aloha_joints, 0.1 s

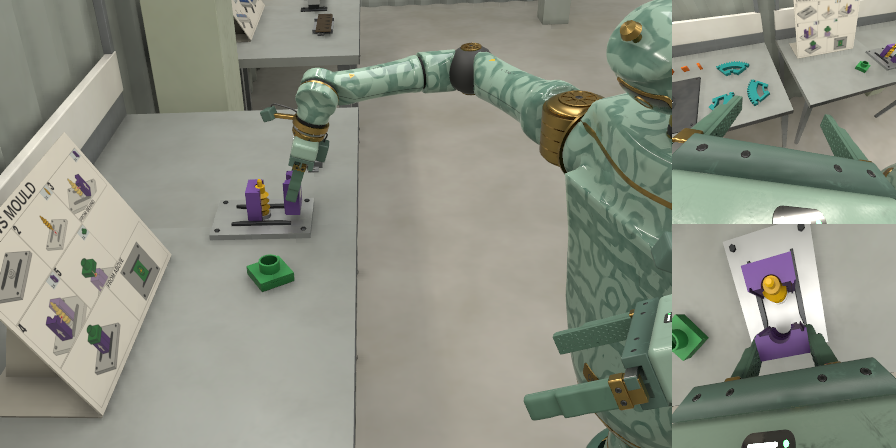R joints 98 89 -92 87 -118 82 -7, 466 -610 937, 29 -9 -95, -30 -96 0, 56. L joints 21 79 33 141 -105 82 -16, 402 267 1192, 71 -50 -50, -65 -73 -20, 110. Torso joints 278. Base. Camera 704 713 1664, -20 -83 -52, -96 26 -5
[0.368, 1.377, 0.575, 2.462, -1.831, 1.423, -0.274, 1.00, 1.713, 1.548, -1.604, 1.518, -2.068, 1.431, -0.121, 0.50, 0.278, 0.000, 0.000, 0.000]

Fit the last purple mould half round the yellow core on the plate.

[0.367, 1.377, 0.575, 2.462, -1.831, 1.423, -0.275, 1.00, 1.706, 1.546, -1.607, 1.517, -2.065, 1.419, -0.113, 0.41, 0.278, 0.000, 0.000, 0.000]
